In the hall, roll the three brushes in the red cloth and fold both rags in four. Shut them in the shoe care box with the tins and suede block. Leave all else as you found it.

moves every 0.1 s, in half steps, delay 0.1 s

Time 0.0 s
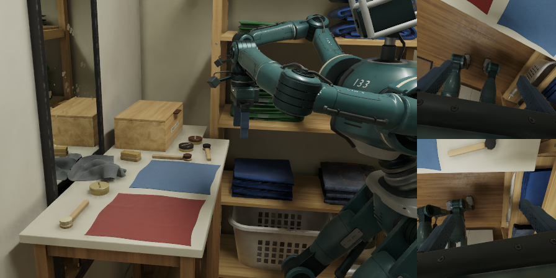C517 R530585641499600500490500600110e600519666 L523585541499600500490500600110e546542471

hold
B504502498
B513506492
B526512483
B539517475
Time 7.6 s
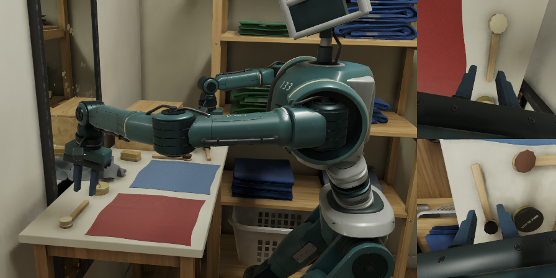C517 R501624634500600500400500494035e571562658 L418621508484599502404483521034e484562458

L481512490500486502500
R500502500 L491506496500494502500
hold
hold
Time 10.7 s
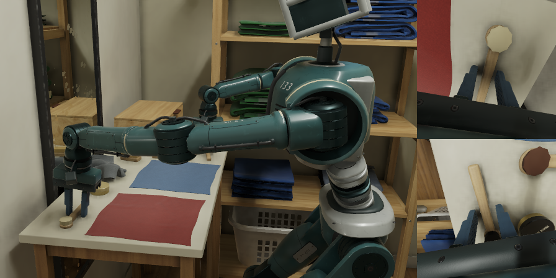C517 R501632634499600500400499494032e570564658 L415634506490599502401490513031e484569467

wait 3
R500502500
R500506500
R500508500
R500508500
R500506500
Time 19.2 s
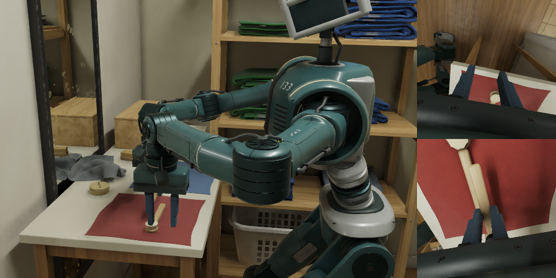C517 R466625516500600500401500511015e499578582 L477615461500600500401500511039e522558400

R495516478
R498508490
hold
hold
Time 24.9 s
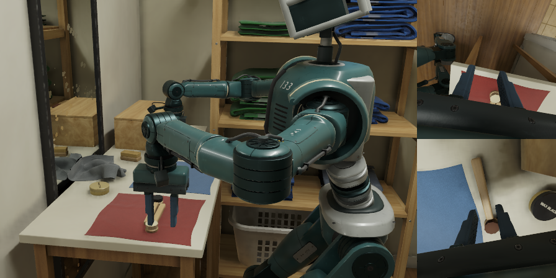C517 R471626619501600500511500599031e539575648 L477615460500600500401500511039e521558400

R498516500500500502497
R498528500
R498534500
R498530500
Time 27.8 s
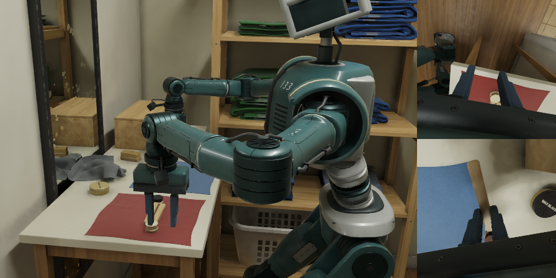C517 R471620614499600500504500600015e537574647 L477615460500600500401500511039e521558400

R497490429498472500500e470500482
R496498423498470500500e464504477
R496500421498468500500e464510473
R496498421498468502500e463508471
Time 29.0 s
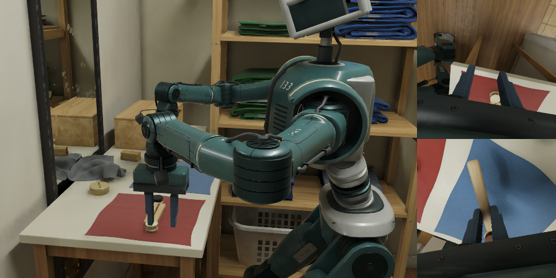C517 R469619565498600496440502580015e514577626 L477615460500600500401500511039e521558400

R498498421498468502500
R498498421498468502500
R498500421500468500500
R496500423500468500500e469490441
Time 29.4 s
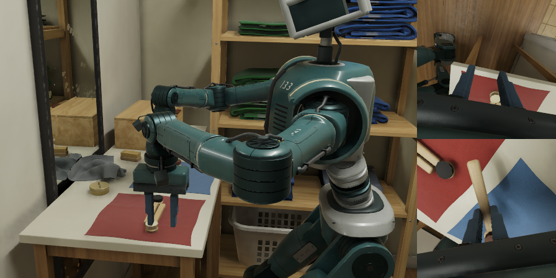C517 R468619549498600495423501563015e507577614 L477615460500600500401500511039e521558400

R496498421498468502500
R496498423498468502500
R498498423498468500500
R498498421498468500500
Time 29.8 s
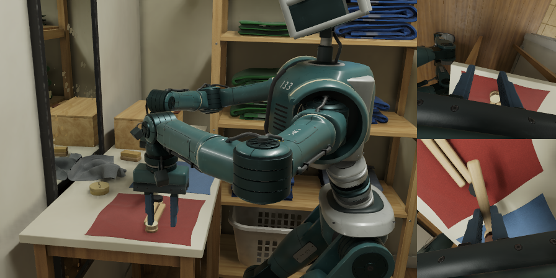C517 R467618532498600494410501543015e501576601 L477615460500600500401500511039e521558400

R498500421498468502500
R498504423498468502500
R498508425498470502500
R500516431498476500500
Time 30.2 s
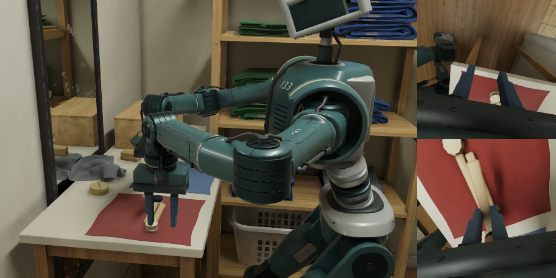C517 R466619516499600493402500521015e499575586 L477615460500600500401500511039e521558400

R501522438496482501500
R501524455496488501500
R502520471498492502500
hold
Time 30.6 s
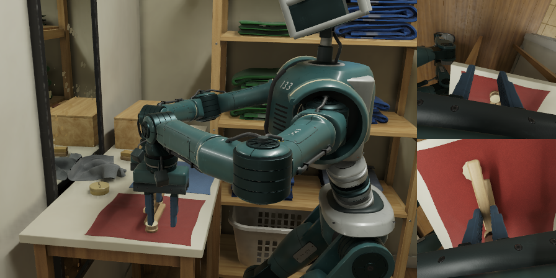C517 R466624506499600491401500511015e499576577 L477615460500600500401500511039e521558400

hold
R500500500
hold
hold
R498504500
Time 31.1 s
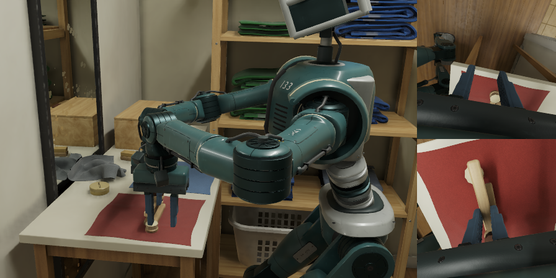C517 R467624505499600491401500511015e499576577 L477615460500600500401500511039e521558400

R498510500
R498512500
R500512498
R500510498
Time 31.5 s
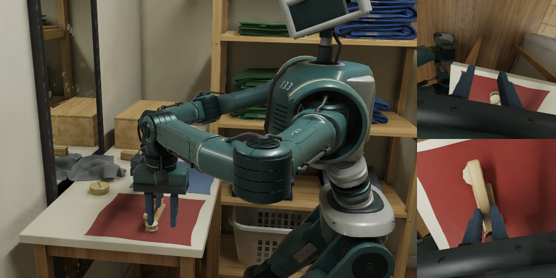C517 R466626505499600491401499511015e499577577 L477615460500600500401500511039e521558400

R500510500
R500508502
R500508502
R500508500
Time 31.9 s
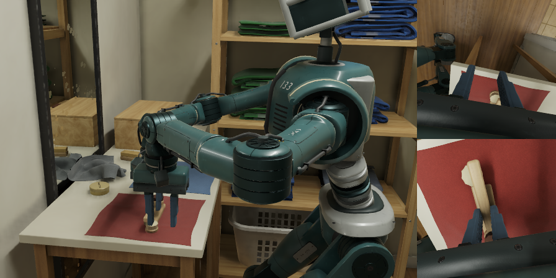C517 R466628505499600491401500511015e499578577 L477615460500600500401500511039e521558400

R500508500
R500506500
R500504500
hold
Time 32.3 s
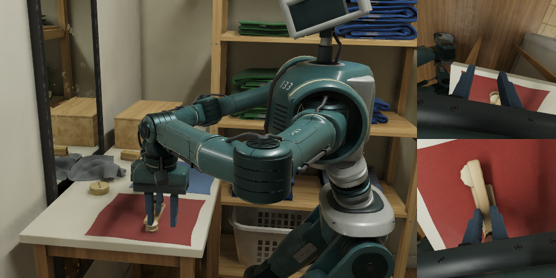C517 R466629505499600491401500511015e500579577 L477615460500600500401500511039e521558400

R500500500
hold
hold
hold
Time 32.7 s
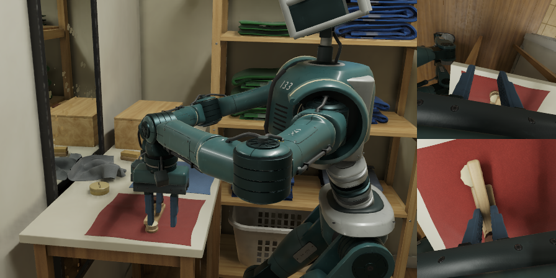C517 R466629505499600491401500511015e500579577 L477615460500600500401500511039e521558400

hold
hold
R500500500500500500515
hold
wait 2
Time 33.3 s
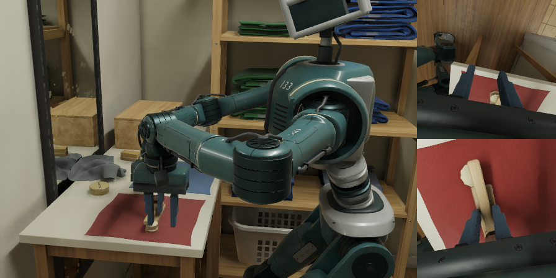C517 R466629505499600491401500511030e500579577 L477615460500600500401500511039e521558400

hold
hold
R500488500 L502500502
R503474503 L505500503
R511462512 L508502510
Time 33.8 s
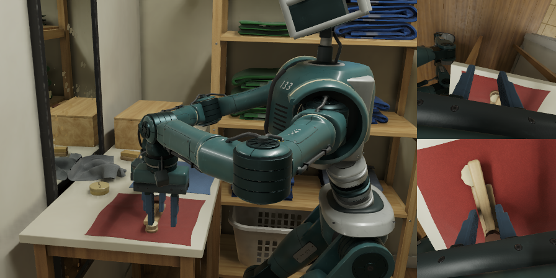C517 R466627506498600491401499511030e499578577 L478615461500600500401500511039e521558400

R521460522502500500503 L510506520
R534470536504500499500 L514510536
R547482547506500499500 L516516546
R557498557506500499500 L519520553
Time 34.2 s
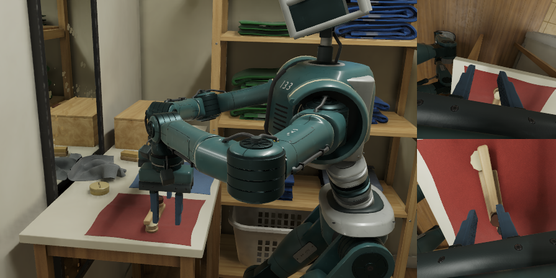C517 R473620512499600494401499511033e499577585 L480617467500600500401500511039e518559403

R562506560505500497503 L518522555500500500497
R563514558507500496500 L516526556
R558522553508500498500 L517532552
R545534539506500499500 L515540542
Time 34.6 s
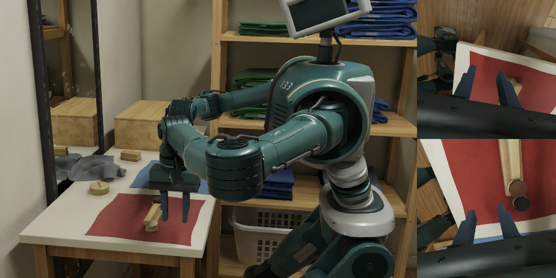C517 R486623524499600498401500511036e502580597 L484622479500600500401500511036e510562409

R534544527 L511548532
R520542516 L506544519
R510532508 L504532509
R504518501 L501516504
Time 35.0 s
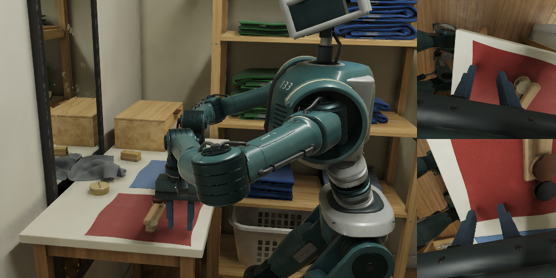C517 R491631528500600499401500511036e504585601 L485631484500600500401500511036e506566413

hold
hold
hold
R498504500 L500504500
R498510500 L500510500
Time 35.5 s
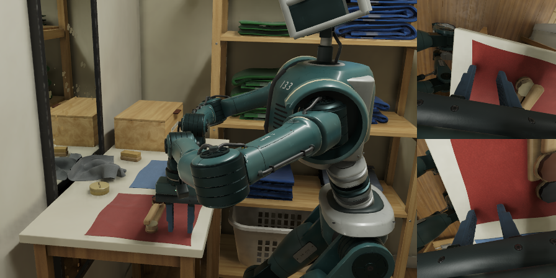C517 R492632528500600499401500511036e505585601 L485632484500600500401500511036e506566413

R500514500 L500514500
R500510500 L500512500
R500508500 L500508500
R500506500 L500506500
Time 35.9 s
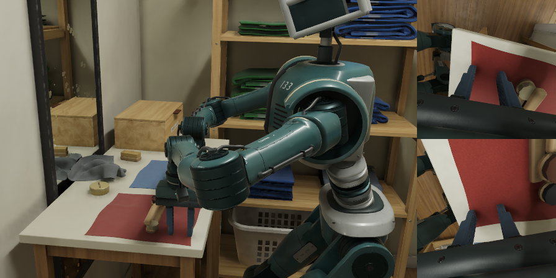C517 R492634528500600500401500511036e505586601 L485634484500600500401500511036e506568413

R500506500 L500506500
R500506500 L500506500
R500508500
hold
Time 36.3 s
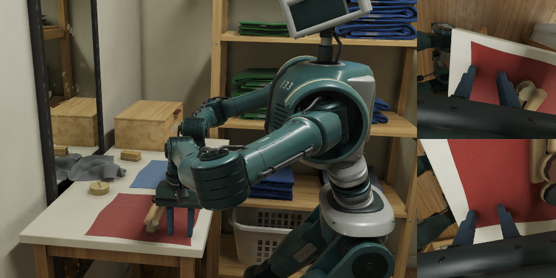C517 R492635528500600499401500511036e505587601 L485634484500600500401500511036e506568413

hold
R500506500500500500494 L500506500500500500494
hold
hold
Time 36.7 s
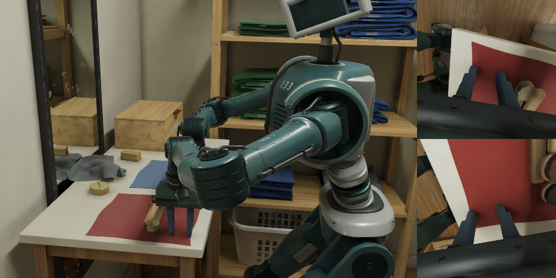C517 R492635528501600499401501511030e505587601 L485634484500600500401500511030e506568413

hold
R498506500502500500497 L500506500502500500497
hold
hold
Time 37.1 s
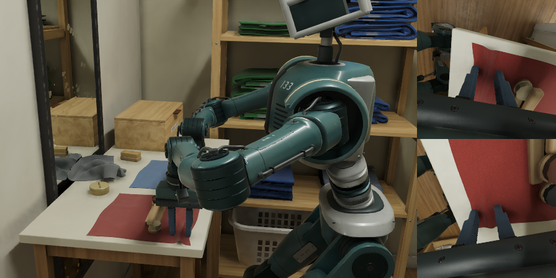C517 R492635528501600500401501511027e505587601 L486634484500600500401500511028e506568413

R500504500500500502500 L500504498
R500506500500500502495 L500504498500500500495
L500506500
hold
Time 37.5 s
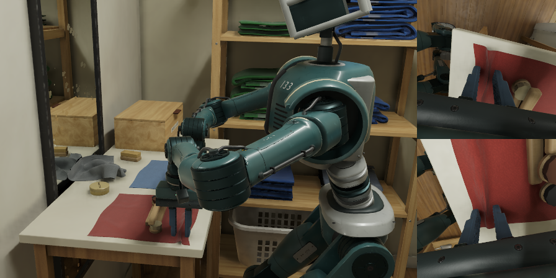C517 R492635528500600500401500511023e505587601 L486634484500600500401500511023e507568413

hold
R498506500500500500496 L500506500500500500496
hold
hold
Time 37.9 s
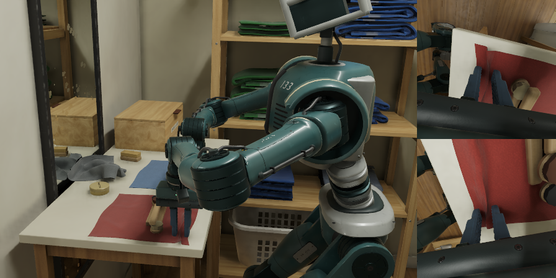C517 R492635528501600499401501511019e505587601 L486634484500600500401500511019e506568413

hold
R498504502500500500496 L498506498500500500496
R498506502
hold
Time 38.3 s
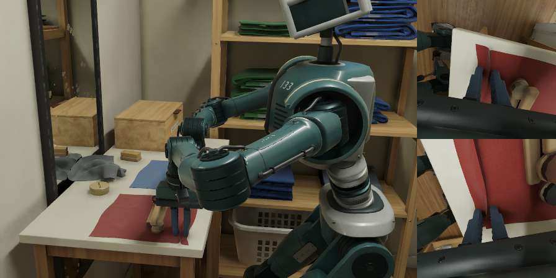C517 R492635528501600499401501511015e505587601 L486634484500600500401500512015e506568413

hold
R500506500502500500496 L500504498500500500496
hold
L500506500
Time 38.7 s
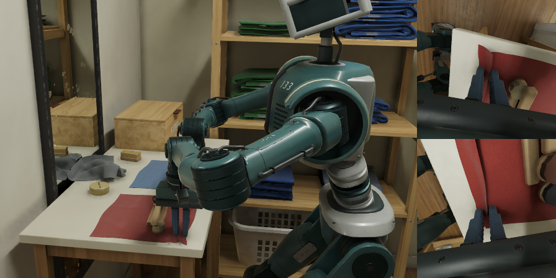C517 R492635528501600500401501511011e505587601 L486634484500600500401500512011e506568413

hold
R498506500500500502497 L500506498500500500497
hold
hold
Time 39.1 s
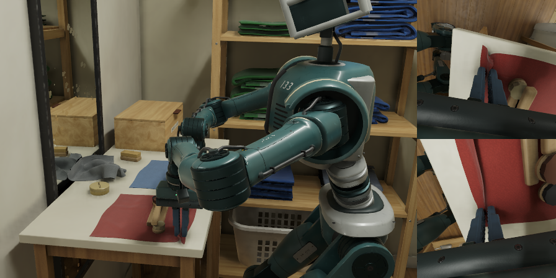C517 R492635528500600500401500511007e505587601 L486634484500600500401500512007e507568413

hold
R500506500500500500497 L498506498500498498497
hold
R500506500500500500505 L498506500500500500505
